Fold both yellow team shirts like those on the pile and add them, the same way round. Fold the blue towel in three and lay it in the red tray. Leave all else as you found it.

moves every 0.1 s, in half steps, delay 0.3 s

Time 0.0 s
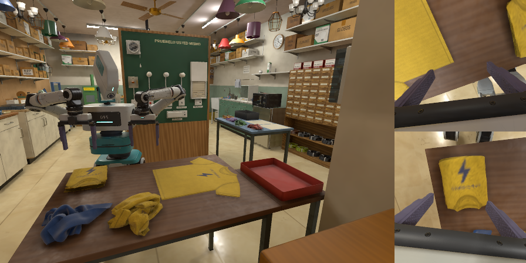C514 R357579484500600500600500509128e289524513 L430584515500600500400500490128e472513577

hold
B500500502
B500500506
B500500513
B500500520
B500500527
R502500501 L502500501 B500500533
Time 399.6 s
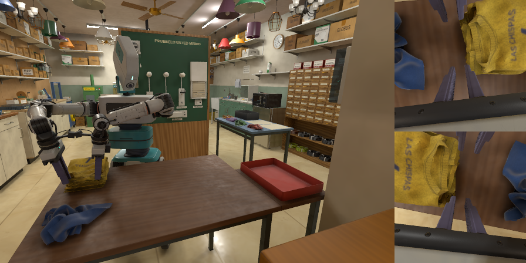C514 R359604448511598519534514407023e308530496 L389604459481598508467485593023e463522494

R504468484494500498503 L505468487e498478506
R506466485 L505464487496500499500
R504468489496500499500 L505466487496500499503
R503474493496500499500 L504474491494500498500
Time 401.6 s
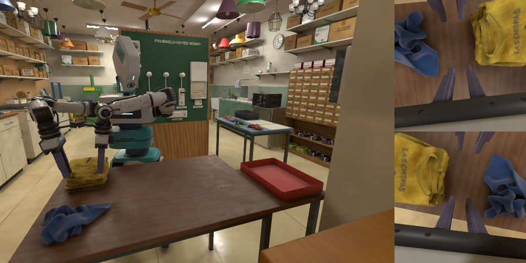C514 R372594441512598512541506409026e317526489 L400593454483599500459493591026e471515503

hold
R496500500 L496500500
hold
hold
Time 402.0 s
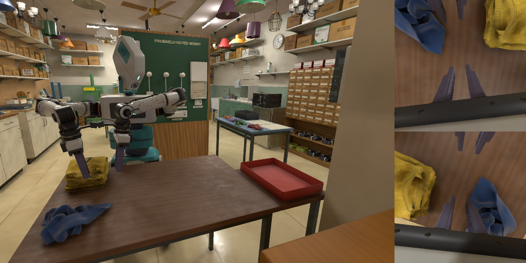C514 R388594440511598514551506414026e327526482 L415593455483599498449493586026e478515510

hold
R500502496493500497500 L499502497500488500500
R498502489485498494500 L498504495500476500503
R496502482482498491500 L499504491500472500500
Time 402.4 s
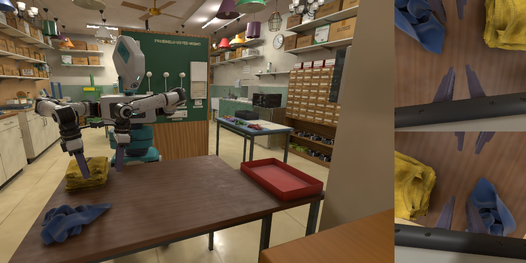C514 R388594440511598514551506414026e326526482 L415593455483599498449493586026e477515510

R496504475482498491500 L499506485500472500504
R493506467482500491500 L499510480500472500500
R490508464481500493500 L497514480500472500506
R489508462481498493500 L498516478500472500500
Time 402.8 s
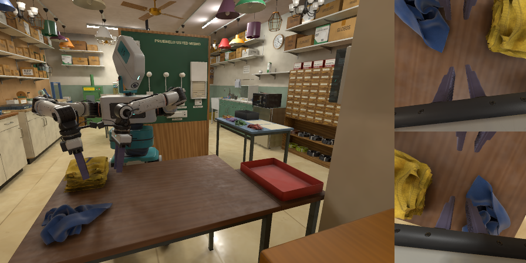C514 R387594437515599503552495415026e319525484 L414594454484599495436493576026e477515510

R488508457482498491500 L496516475500472500508e477500493
R488510453482498491500 L495516473500472500500
R486510452483498494500 L496516471500472500500
R486510452483498494500 L496518471500472500500
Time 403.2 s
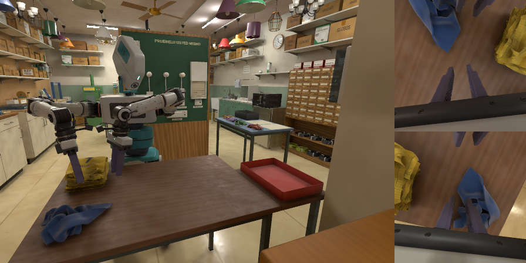C514 R385596429521597490552480417026e313527485 L414597449485599492421493561034e473516509

R487510450482500491500 L497520469500472500503
R484510451480500490500 L497518469500472500500
R486508452481498493500 L496518471500474500500
R488506453481498493500 L497516473500472500500
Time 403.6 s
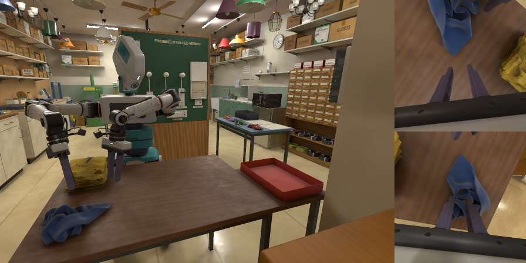C514 R383598420526594480552469421026e311529485 L413600444487599490411493545034e469518507

R488508457482500491500 L497516473500472500503
R487508461482500491500 L496516477498472499500
R490506464481498493500 L497512480498472499500
R493502467481498493500 L499510480500472500500
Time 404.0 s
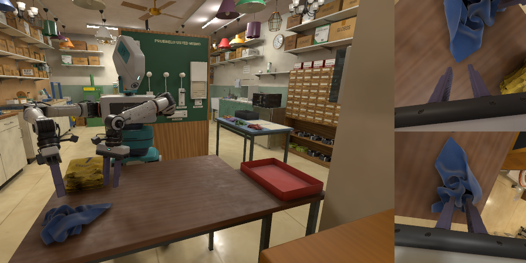C514 R379600408532588466550453427026e306534486 L412605437489599488403492522040e461523505

R495502474482498491503 L499510485500472500504e474506496
R496502482482498491500 L500508489501472498500
R497498486481500493500 L500502494500474500500
R500498494489500496500 L501500496500484500500
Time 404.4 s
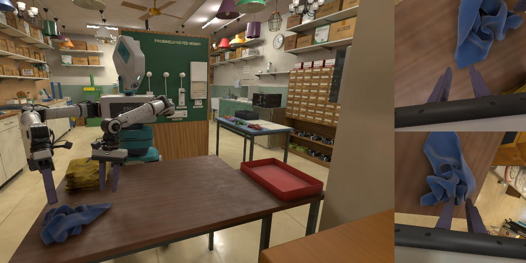C514 R377601401538581455548441435026e302537488 L412607432492599486400492501044e455526504

L501500498
hold
hold
hold
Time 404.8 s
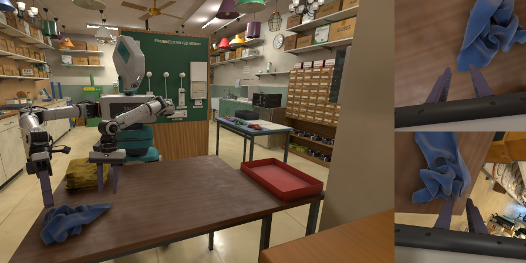C514 R377601398542574447545433442029e300539489 L412608431495599485401493486044e453526504

hold
R501502498500498500500 L502506501500502500497
R503504497500496500500 L501514503502502501496
R507508494498496499500 L501524503504502501500
R510510491499496497500 L501530503504502500497
R509514488 L501534503504504500500
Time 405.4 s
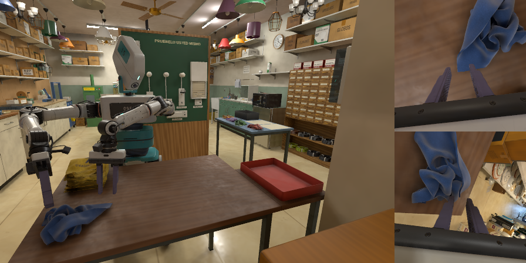C514 R377601398542574447546433442029e300539489 L412609431495599486401493487044e453527504

R509516486500496500500 L501536503
R512516485498496499500 L501532503502502501500
R514518486498496499500 L502526501502502501500
R512518485498496499500 L500518500502502501500
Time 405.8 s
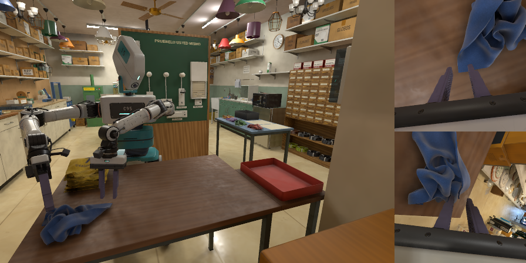C514 R379604396544573448547432444029e303542488 L412616432494599489401493489038e452533503

R514518486498496499497 L500514500
R511518487498496499500 L500512500
R511516487500496500500 L500512500
R509514486500496500500 L502510501
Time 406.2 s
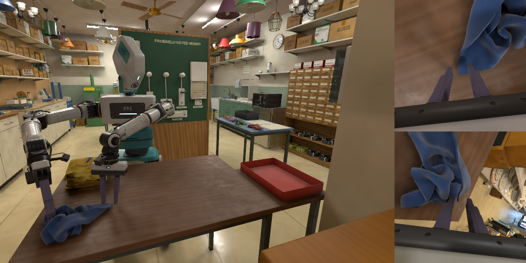C514 R382607393546572449548431446029e307545486 L412621432494599490401493490038e451536503

R510510491498496499500 L502508501
R505508493498496499500 L500506500
R504504495
R503502497
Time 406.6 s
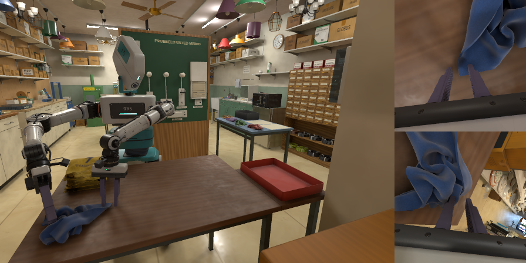C514 R384611390548572450550431448026e311548485 L412623432494599490401493490038e451538503

hold
hold
hold
R500500500500498500500
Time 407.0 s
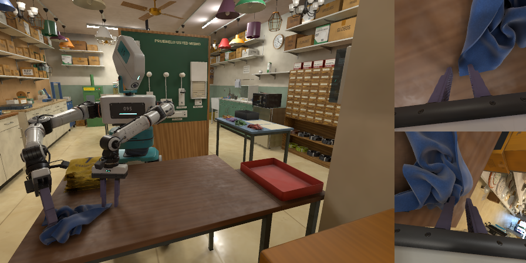C514 R385612389549572451550430449026e312549485 L412624432494599490401493490038e451538503

R497494503 L500502500500500500494
R493484508 L498502499499500502500
R488474510 L496500499501500503490
R489472511 L496500499500500504500
R488472510500500500503e478476507 L496502500499500504496
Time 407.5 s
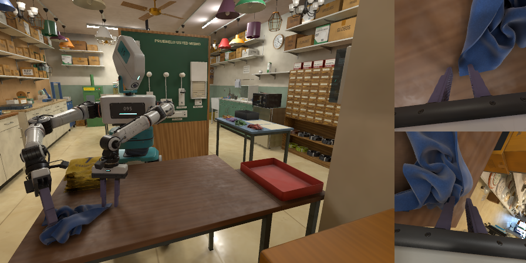C514 R385611390550572451551430449026e311548485 L412624432494599490401493490038e451538503

R489472511 L496502500499500504500
R489472511 L496500500501500503492
R489474511 L496500499501500503500
R488472510 L496502499499500504497
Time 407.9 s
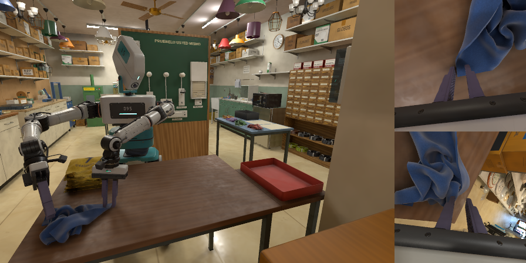C514 R382604392549571451551430450026e306544487 L411624432491599490401490490024e452538503

R489472513 L496502500498500506500
R489474517501498498503 L496500500500500506497
R489480524501494498500 L496500499500500506500
R488482527500492500503 L496502499500500506497
